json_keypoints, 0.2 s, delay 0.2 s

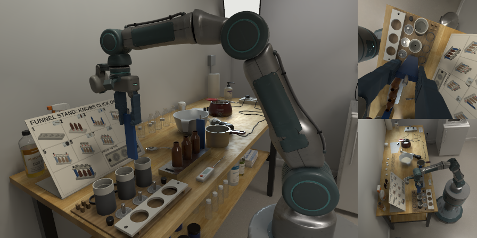R 576 86 258, 1 0 -100, 100 -4 1, 39. Base. Camera 29 628 484, 50 -81 -29, -86 -52 -4
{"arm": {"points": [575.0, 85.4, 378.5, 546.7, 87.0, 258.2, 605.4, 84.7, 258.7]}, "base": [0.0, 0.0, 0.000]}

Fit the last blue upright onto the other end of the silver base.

{"arm": {"points": [538.0, -6.0, 381.8, 527.7, -5.7, 261.8, 547.6, -6.7, 261.8]}, "base": [0.0, 0.1, 0.000]}
